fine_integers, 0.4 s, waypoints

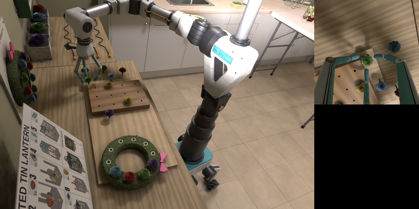R 562 -386 61, -1 0 -100, -89 -46 1, 54, tips 0 -34 199, 29 16 199, -29 17 199. Camera 790 522 772, -45 -57 -68, -85 50 14
56216,-38572,6120,26811,-16278,-70,5430,0,-3361,19941,2883,1643,19948,-2939,1679,19912

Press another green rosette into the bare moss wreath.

56262,-38611,5368,26825,-16290,-53,2347,0,-2036,19944,1904,1115,19952,-1869,1046,19917
